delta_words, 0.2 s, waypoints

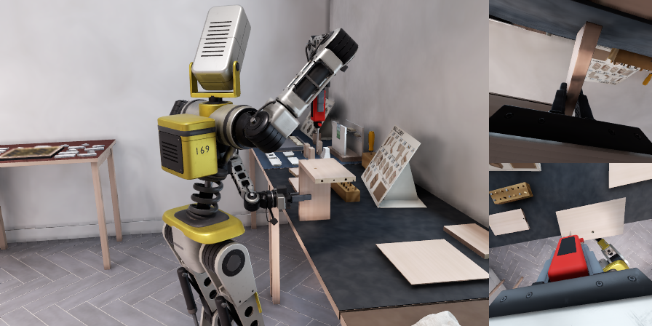R 248 201 1501, 0 100 1, 14 1 -99, 42. L 217 537 1535, 100 -3 9, -9 0 100, 16. Base. Camera 1432, -1 25 97, 100 3 0

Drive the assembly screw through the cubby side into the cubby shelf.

R right 38 up 7 near 37 tipaway 0 close 10 L down 1 tipnear 1 close 16 B500500500
